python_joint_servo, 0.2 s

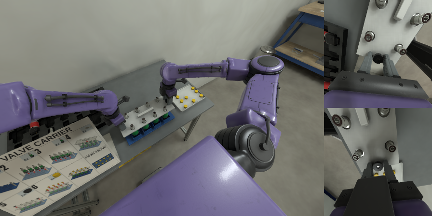R joints 109 69 62 117 -61 -93 -14, 444 -295 127, 0 0 -100, 100 -5 0, 34. L joints 139 -12 32 100 -8 -47 163, 440 1 127, 0 0 -100, -98 -22 0, 33. Torso joints 824. Base. Head -33 56. Camera 110 -39 668, 47 -30 -83, -54 -84 0
right.servo_j([1.894, 1.211, 1.082, 2.038, -1.069, -1.619, -0.236])
right.gripper.move(0.034)
left.servo_j([2.418, -0.211, 0.566, 1.751, -0.135, -0.817, 2.837])
left.gripper.move(0.033)
torso.move(0.824)
base.move(0.000, 0.000, 0.000)
head.move(-0.575, 0.977)

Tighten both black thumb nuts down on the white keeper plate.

right.servo_j([1.894, 1.214, 1.084, 2.045, -1.078, -1.620, -0.281])
left.servo_j([2.426, -0.220, 0.561, 1.751, -0.119, -0.813, 2.872])
